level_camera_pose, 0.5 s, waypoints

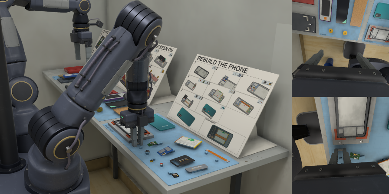R -28 503 1030, 0 100 0, 86 0 51, 15. L -267 274 1362, 0 100 0, 53 0 -85, 110. Base. Camera 515, 0 31 95, 100 0 0
R493626508500600500586500551015 L433569591500600500553500415110 B500500500

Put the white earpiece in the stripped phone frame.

R492621511500600500586500551011
